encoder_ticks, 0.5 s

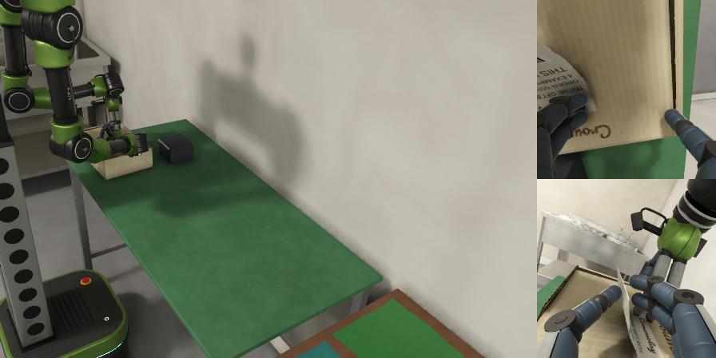R joints -29 -5 79 71 -88 -40, 324 163 145, 8 100 0, 87 -7 49, 9, tips 0 -14 145, 12 12 146, -12 12 146. L joints -9 -13 113 -43 -96 -97, 387 251 112, 1 4 -100, 19 98 4, 86, tips 0 52 145, 12 -51 146, -12 -51 147. Torso joints 795. Base. Camera -262 -1655 1071, 54 66 -52, 81 -58 9
1722,1994,2945,2860,1052,1598,9,0,-14,145,12,12,146,-12,12,146,1941,1897,3331,1564,955,940,86,0,52,145,12,-51,146,-12,-51,147,795,0,0,2048

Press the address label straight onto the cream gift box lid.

1722,1995,2944,2860,1052,1598,9,0,-14,145,12,12,146,-12,12,147,1941,1898,3314,1565,967,950,86,0,52,145,12,-51,147,-12,-51,147,795,0,0,2048
